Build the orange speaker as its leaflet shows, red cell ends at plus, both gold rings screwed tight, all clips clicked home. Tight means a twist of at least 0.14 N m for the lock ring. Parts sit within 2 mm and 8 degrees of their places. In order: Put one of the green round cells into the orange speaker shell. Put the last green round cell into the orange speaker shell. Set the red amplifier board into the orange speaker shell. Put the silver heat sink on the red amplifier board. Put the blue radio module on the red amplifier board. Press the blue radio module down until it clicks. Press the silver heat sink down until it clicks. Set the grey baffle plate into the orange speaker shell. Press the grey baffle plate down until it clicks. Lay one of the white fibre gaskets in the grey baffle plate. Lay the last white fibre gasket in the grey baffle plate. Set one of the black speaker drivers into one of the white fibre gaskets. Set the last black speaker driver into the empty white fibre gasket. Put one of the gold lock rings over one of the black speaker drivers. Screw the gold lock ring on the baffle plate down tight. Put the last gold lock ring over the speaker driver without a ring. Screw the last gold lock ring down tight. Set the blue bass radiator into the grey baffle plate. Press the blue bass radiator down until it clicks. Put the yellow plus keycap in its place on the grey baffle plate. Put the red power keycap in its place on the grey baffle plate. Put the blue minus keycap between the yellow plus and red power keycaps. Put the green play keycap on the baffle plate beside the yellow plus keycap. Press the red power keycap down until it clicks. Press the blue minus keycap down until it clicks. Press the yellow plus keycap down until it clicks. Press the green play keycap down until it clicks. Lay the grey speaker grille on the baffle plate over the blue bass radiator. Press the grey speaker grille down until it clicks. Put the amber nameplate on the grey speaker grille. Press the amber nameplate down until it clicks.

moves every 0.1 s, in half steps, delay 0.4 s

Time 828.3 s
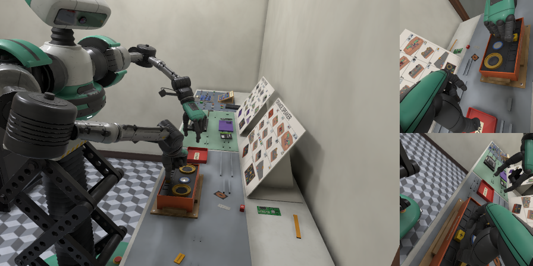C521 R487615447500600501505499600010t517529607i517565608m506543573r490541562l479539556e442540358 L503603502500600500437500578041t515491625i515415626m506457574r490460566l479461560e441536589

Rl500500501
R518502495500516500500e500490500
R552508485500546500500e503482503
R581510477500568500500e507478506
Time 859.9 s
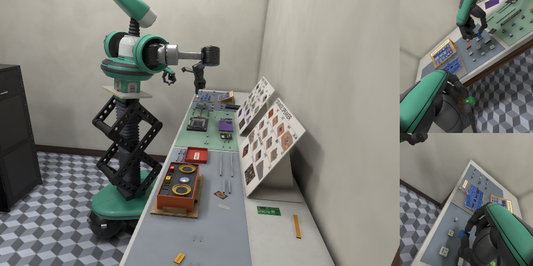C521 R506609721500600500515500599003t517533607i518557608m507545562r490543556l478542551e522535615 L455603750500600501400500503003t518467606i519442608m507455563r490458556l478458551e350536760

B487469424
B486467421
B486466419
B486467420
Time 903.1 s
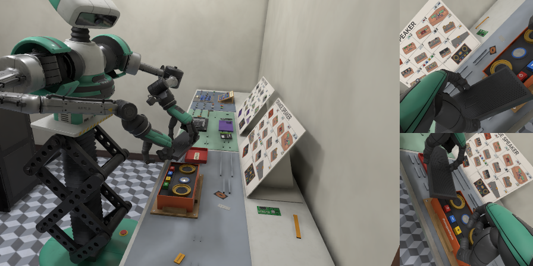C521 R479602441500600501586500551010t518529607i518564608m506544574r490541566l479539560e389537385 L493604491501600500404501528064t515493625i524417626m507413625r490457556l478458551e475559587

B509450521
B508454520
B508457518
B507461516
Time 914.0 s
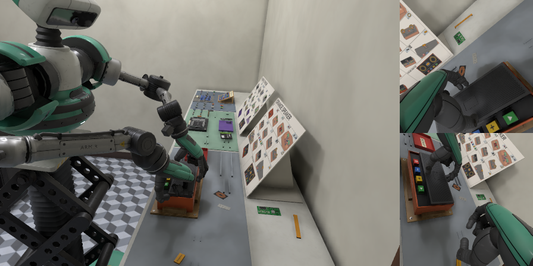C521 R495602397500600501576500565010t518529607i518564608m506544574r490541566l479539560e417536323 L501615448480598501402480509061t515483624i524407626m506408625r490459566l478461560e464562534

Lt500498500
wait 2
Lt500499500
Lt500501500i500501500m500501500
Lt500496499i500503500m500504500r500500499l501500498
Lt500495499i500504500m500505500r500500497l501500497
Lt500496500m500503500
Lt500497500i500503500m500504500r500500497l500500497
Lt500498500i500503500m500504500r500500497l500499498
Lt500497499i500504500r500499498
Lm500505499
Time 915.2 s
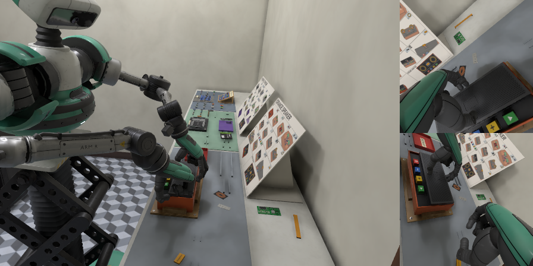C521 R495602397500600501576500565010t518529607i518564608m506544574r490541566l479539560e417536323 L501615448480598501402480509054t515478624i524409625m506409625r490459565l479461558e464562534

Lt500498500
Li500503500
Lt500499500i500504500m500504500
Lt500498500m500504500
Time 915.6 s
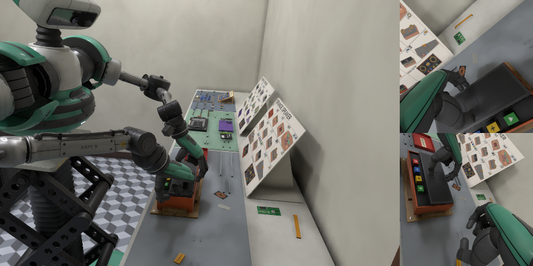C521 R495602397500600501576500565010t518529607i518564608m506544574r490541566l479539560e417536323 L501615448480598500402480509048t516474623i524411625m506411625r490459561l479460555e464562534

L498500499500500500500i499504500m500504500
Lt500497499i499504500m500505500r500500499l500500499
Lt500496499i499505500m500505500r500500498
Lt500496499i500505500m500505500r500499498l500500498
Lt500496499m500506499r500499498l500499498
L496502501t500496499i500505500r500499498
L496500501t500495499m500506499r500499498l500499498
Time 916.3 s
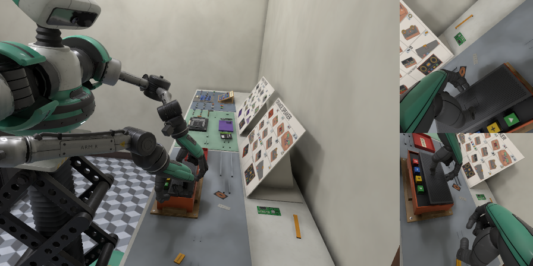C521 R495602397500600501576500565010t518529607i518564608m506544574r490541566l479539560e417536323 L501614448481598500402481509041t516470623i523414625m506414625r490459561l478460555e464562534

L496494501r500499498
L496486501
L496468501
L496454501t500493498i500507500m500508500r500500499
L496466499t500495499i500506500m500507500
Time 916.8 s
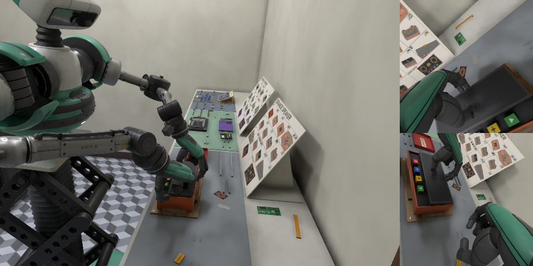C521 R495602397500600501576500565010t518529607i518564608m506544574r490541566l479539560e417536323 L501614448481598500402481509037t516467622i524416625m506415625r490458558l478459552e464562534

Li500505500
Lt500497500i500504500m500504500
Lt500496499i500504499m500504499
Lt499510503i500502500m500501501r500503510l501502508
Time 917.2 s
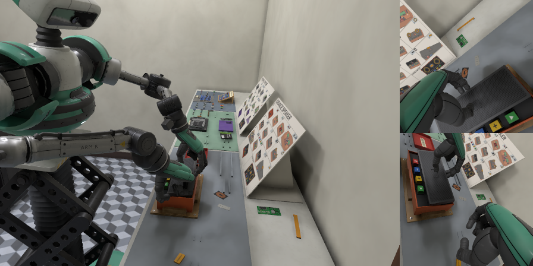C521 R495602397500600501576500565010t518529607i518564608m506544574r490541566l479539560e417536323 L501609448481598500402481509028t516463621i523420625m506420624r490457557l478459551e464560535

Lt499508503i500504500m500503501
Lt499507503m500503501
Li500504500m500504500
Lt500499501i500504500m500505500
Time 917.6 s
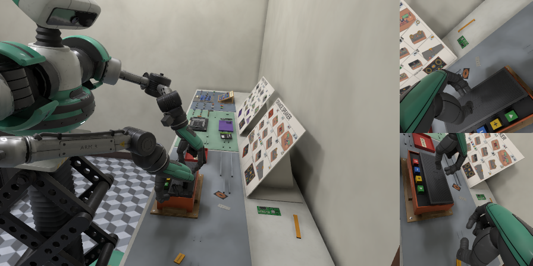C521 R495602397500600501576500565010t518529607i518564608m506544574r490541566l479539560e417536323 L500607448480598501402480509018t516458621i523426625m506426624r490457556l478459551e465560535

Lt500498500i500504500m500505500
Lt500497500i500504500m500504500
Lt500497500i500504500m500505500
Lt500497500i500504500m500505500
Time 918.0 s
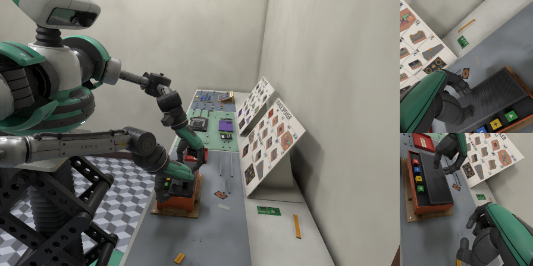C521 R495602397500600501576500565010t518529607i518564608m506544574r490541566l479539560e417536323 L500607448480598500402480509022t515466624i523430625m506430625r490460566l479461559e465560535

Lt500497500i500504500m500505500
Lt500497500i500504500m500505500
Lt500497500i500504500m500505500
Lt500497500i500504500m500505500
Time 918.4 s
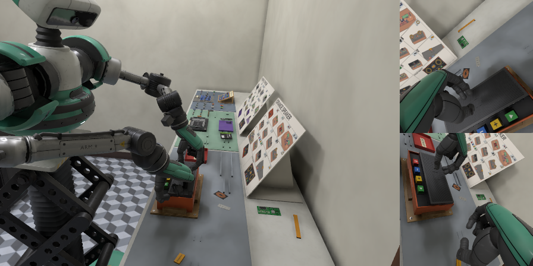C521 R495602397500600501576500565010t518529607i518564608m506544574r490541566l479539560e417536323 L500607448480598500402480509014t515464624i523435625m506435625r490460566l479461559e465560535

Lt500496500i500504500m500505500
L498500499500500494500t500508500i500498500m500496500
L492500500501500473500t500515500i500492500m500489500
L487502501502500461500t500520500i500486500m500483500
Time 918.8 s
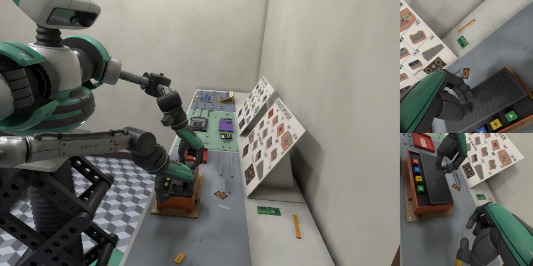C521 R495602397500600501576500565010t518529607i518564608m506544574r490541566l479539560e417536323 L500607448480598500402480509005t515460624i523439625m506442625r490460566l479461559e465560535

L490500499501500473500t500520500i500483500m500482500
Lt500519500i500482500m500482500
Lt500518500i500482500m500482500
L502500501500500500500t500518500i500482500m500482500
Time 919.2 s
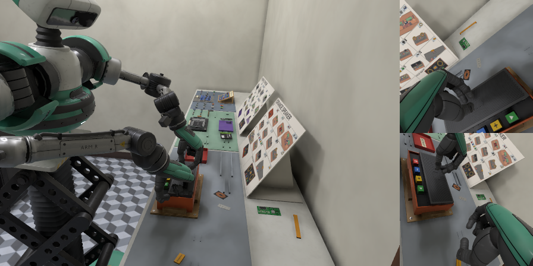C521 R495602397500600501576500565010t518529607i518564608m506544574r490541566l479539560e417536323 L500607448488599501401488509010t515465624i523439625m506440625r490460566l479461559e464560535

L500500500t500514500i500487500m500486500
hold
hold
L498520501499500498500i500499500
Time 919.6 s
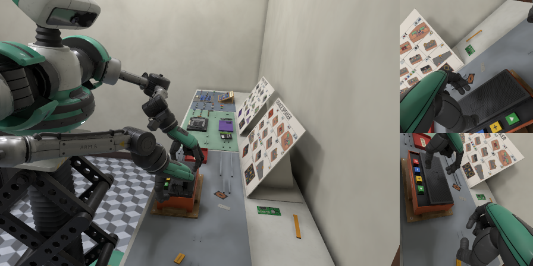C521 R495602397500600501576500565010t518529607i518564608m506544574r490541566l479539560e417536323 L499607448500600501400500509056t515488625i523418625m506418625r490460566l479461559e463561536

L498540501
L499546502499500498500
L500536500
L500520500
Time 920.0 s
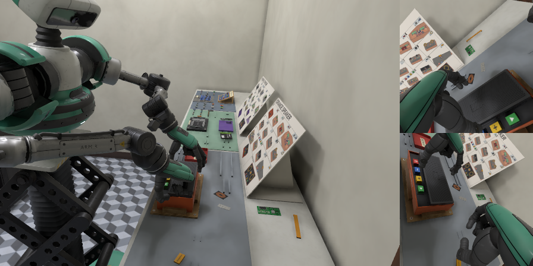C521 R495602397500600501576500565010t518529607i518564608m506544574r490541566l479539560e417536323 L499607448500600501400500509083t515502625i524405625m506404625r490460566l479461559e463561536

hold
hold
hold
Lt500496500i500505500m500505500
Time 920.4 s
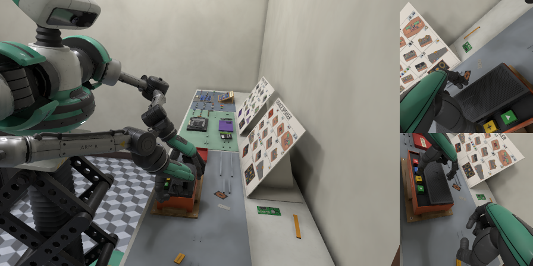C521 R495602397500600501576500565010t518529607i518564608m506544574r490541566l479539560e417536323 L499616448502600500400502509084t515502625i524404625m506404625r490460566l479461559e462565537

hold
Lt500496500i500505500m500505500
Lt499496500i500505500m500505500
Lt499496500i500501500m500505500
Li500499500m500499500
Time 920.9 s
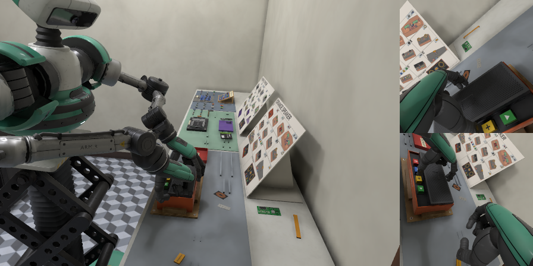C521 R495602397500600501576500565010t518529607i518564608m506544574r490541566l479539560e417536323 L499616448502600500400502509079t515501625i524407625m506406625r490460566l479461559e461565537

Lt500498500i500502500m500501500
Lt500493500i500506500m500504499r500499498l500500499
Lt501487500i500509500m500508499r500500497l501500497
Lm500508499
L500496500t501485500i499510501m500509500r500500497
L500490500r500500497l500500498e504490499
L500476500i499509500l500500498e506484500
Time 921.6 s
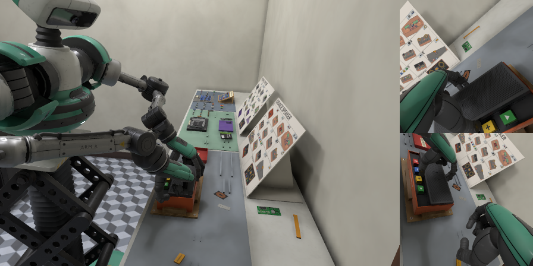C521 R495602397500600501576500565010t518529607i518564608m506544574r490541566l479539560e417536323 L499616448502600500400502509071t515496625i524410625m506410625r490460565l479461559e461565537

L500458500r500500497l500500498e508482502
L500458500l500499498e508482502
Le504492501
L500494500r500499498l500499498
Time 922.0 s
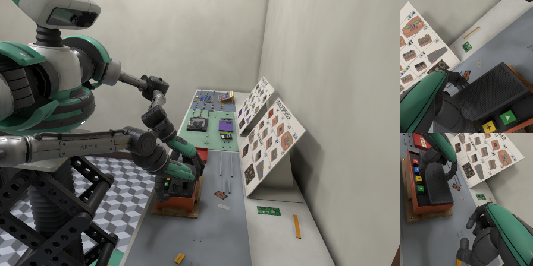C521 R495602397500600501576500565010t518529607i518564608m506544574r490541566l479539560e417536323 L499615448502600500400502509069t515496625i524412626m506412625r490460561l479460556e462564537

L500500500
L500498500
Lr500499498l500499499
L500500500
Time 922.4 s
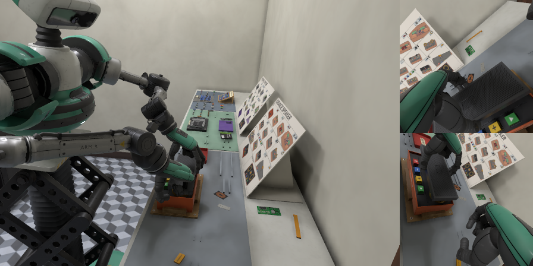C521 R495602397500600501576500565010t518529607i518564608m506544574r490541566l479539560e417536323 L499609448502600500400502509069t515496625i524412625m506412625r490460559l479460553e463561537

L498508501501500502500
L496516501503500505500r499499499l500500499
L496514499
L498504499502500501500
hold
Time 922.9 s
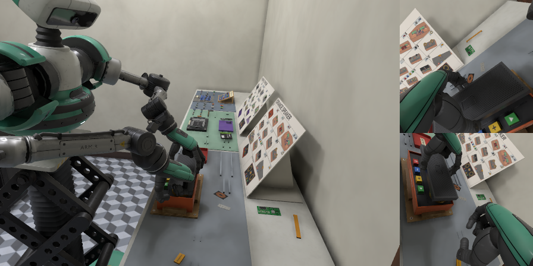C521 R495602397500600501576500565010t518529607i518564608m506544574r490541566l479539560e417536323 L499609448502600500400502509069t515496625i524412625m506412625r490459557l478458552e463561537

hold
L500504500
L502508501500498500500
L502514501
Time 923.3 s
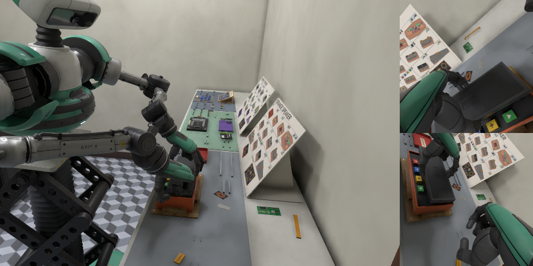C521 R495602397500600501576500565010t518529607i518564608m506544574r490541566l479539560e417536323 L499611448500600502400500509069t515496625i524412625m506412625r490458556l478458551e463562536

L500516500
L500514500
L502508501
L504506501
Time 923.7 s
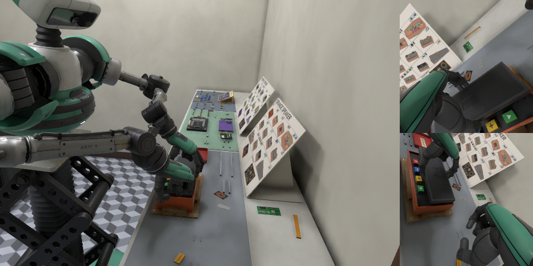C521 R495602397500600501576500565010t518529607i518564608m506544574r490541566l479539560e417536323 L499612448500600502400500508069t515496625i524412625m506412625r490458556l478458551e463563536

L502506501
L500504500
hold
hold
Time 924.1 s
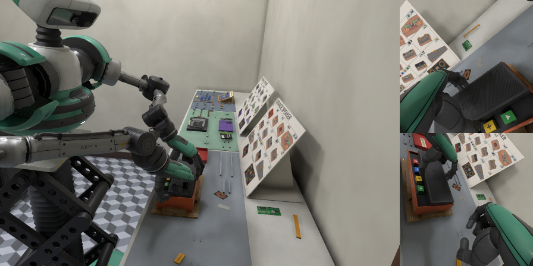C521 R495602397500600501576500565010t518529607i518564608m506544574r490541566l479539560e417536323 L499615448500600502400500508069t515496625i524412625m506412625r490458556l478458551e462564536

L500498500
L500494500
hold
hold
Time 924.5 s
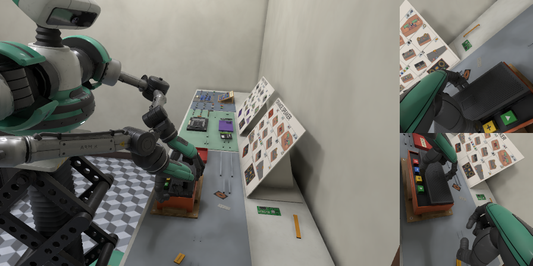C521 R495602397500600501576500565010t518529607i518564608m506544574r490541566l479539560e417536323 L499616448500600502400500508069t516496625i524412625m506412625r490458556l478458551e462564536

L500498500
hold
L500498500
L498496499499502496500
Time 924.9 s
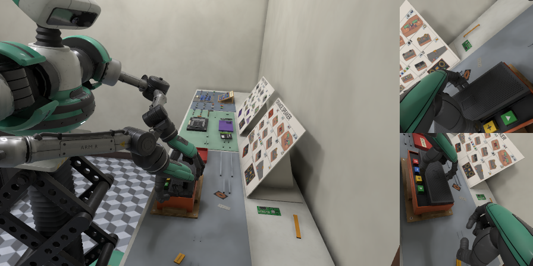C521 R495602397500600501576500565010t518529607i518564608m506544574r490541566l479539560e417536323 L499615448500600502400500508069t516496625i524412625m506412625r490458556l478458551e462564536

L496496499500502494500t499484499i500508500r500499500
L496500501499502496500
L500502500
L502506501
L502508499t501485500
hold
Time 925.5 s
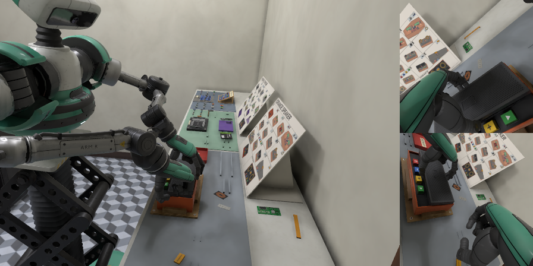C521 R495602397500600501576500565010t518529607i518564608m506544574r490541566l479539560e417536323 L499615448503600501400502509069t515496624i524412625m506412625r490457556l478458551e462564536

L500502500
hold
hold
Lt500492500i500504500m500504499
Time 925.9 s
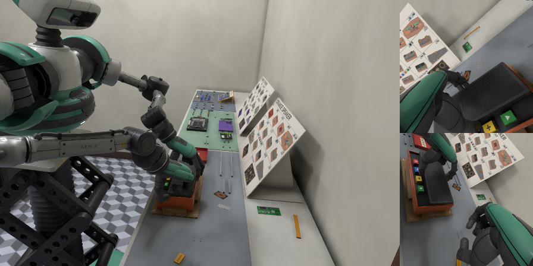C521 R495602397500600501576500565010t518529607i518564608m506544574r490541566l479539560e417536323 L499616448503600501400503510069t515496624i524412625m506412625r490457556l478458551e462564536

Lt500501500i500501500m500501500
Li500499500m500499500
Lt500501500i500498500m500498500
Lt500502500i500497500m500497500
Lt500502500i500497500m500497500
Lt500504500i500496500m500496500r500501504l500501503
Lt500502500
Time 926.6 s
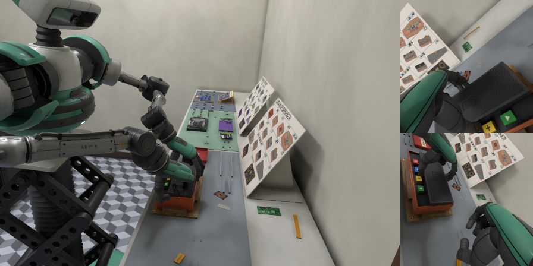C521 R495602397500600501576500565010t518529607i518564608m506544574r490541566l479539560e417536323 L500616448503600501401503510072t515498624i524411625m506411625r490457556l478458551e462565536

Lr500502507l501502506
Ll501501503
L500492500r500500503
L500480500r500500502l500500502
